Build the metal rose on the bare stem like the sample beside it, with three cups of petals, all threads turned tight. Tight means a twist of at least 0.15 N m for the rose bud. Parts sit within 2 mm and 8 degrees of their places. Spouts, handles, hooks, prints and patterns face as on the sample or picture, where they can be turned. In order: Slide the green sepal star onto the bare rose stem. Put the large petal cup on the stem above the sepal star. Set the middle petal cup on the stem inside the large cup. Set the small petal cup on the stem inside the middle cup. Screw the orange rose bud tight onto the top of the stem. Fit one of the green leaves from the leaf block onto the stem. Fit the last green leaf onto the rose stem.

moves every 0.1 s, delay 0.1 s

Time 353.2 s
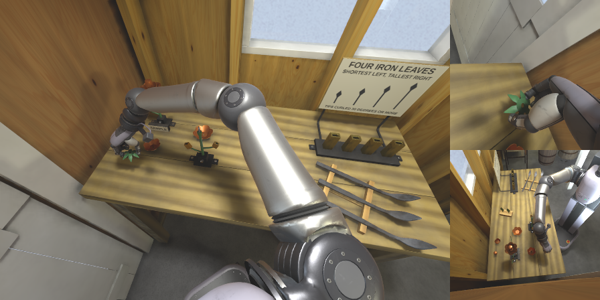C553 R424625340504600501405505470015t513519604i513556605m505536561r492534554e508560319 E469553

R558460515502499494500
R557460515501499494500
R556458515501499494500
R555456513501498494500
R556457510501498494500
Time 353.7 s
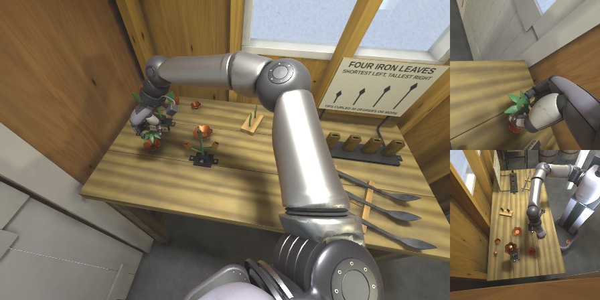C553 R445608346511599503406512469015t513519604i513556605m505536561r492534554e525550320 E469553

R559462506501498494500
R562470502501498494500
R560482498501499495500
R554494496
R541508496
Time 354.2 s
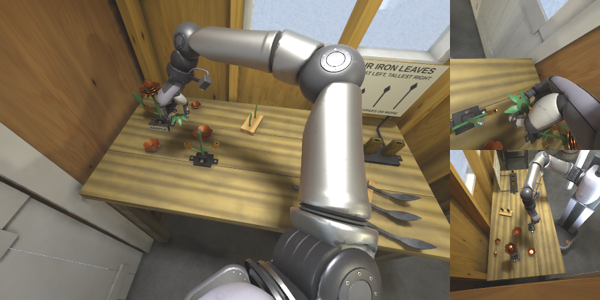C553 R468595349519598505407519468015t513519604i513556605m505536561r492534554e541544316 E469553

R527517496
R515521497500499499500e515511501
R506519498
R502513499
R500507499
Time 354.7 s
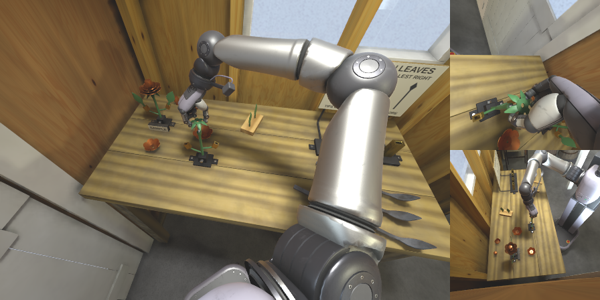C553 R479600348520598505408521467015t513519604i513556605m505536561r492534554e551546314 E469553

hold
hold
hold
hold
R498501499
R498503500500501500500
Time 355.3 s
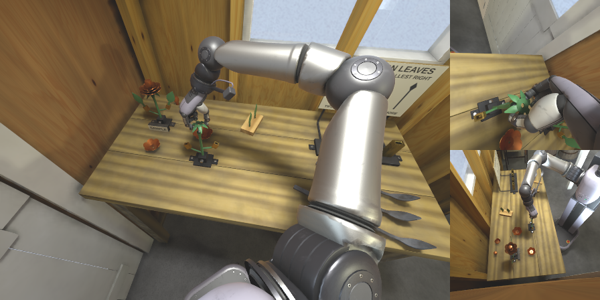C553 R480602348520598505408521467015t513519604i513556605m505536561r492534554e551547315 E469553

R498504500
R498504500
R499504499
R499505499
R499505499
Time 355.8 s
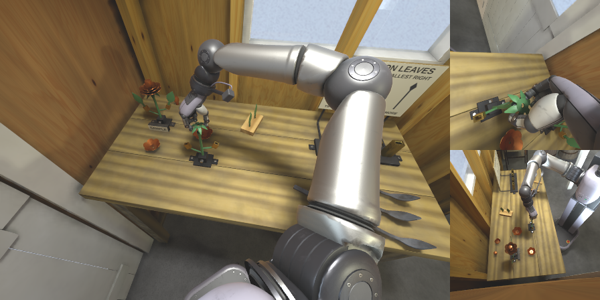C553 R479604349520598505408521468015t513519604i513556605m505536561r492534554e551548315 E469553

R500505499
hold
hold
hold
hold
